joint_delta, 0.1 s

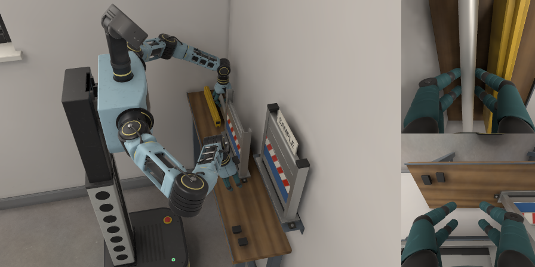R joints 102 69 -122 137 57 -66 -15, 396 -224 192, 33 1 -95, -1 100 0, 39, tips 19 -28 131, 19 27 131, -19 27 131, -19 -27 131. L joints 60 53 -85 63 82 -64 11, 507 415 42, 0 0 -100, -100 0 0, 19, tips 19 17 130, 19 -18 131, -19 -18 131, -19 17 131. Torso joints 762. Base. Camera 125 -1087 1309, 12 71 -69, 98 -19 -1

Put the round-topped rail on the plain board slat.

R500501500500500500500500t500500500i500499500m500500500r500500500 L500500500500500500500485t500476488i500535480m500535480r500467481 B500500500
